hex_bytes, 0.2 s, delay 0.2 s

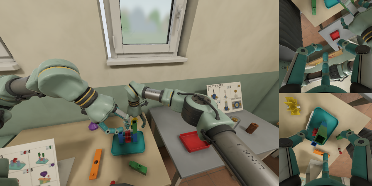R -30 456 413, 0 100 2, 11 2 -99, 95, tips 0 -60 147, 46 27 148, -45 26 148. L -61 280 247, 55 82 14, -23 -1 97, 38, tips 0 47 146, 16 -9 146, -14 -8 147. Base. Head 12 30. Camera 687, 0 50 87, 100 0 0

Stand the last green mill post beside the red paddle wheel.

8017F479B800800800451800800800800800800800800800800800800800800800BA9800800800800800800800800800800800800800800
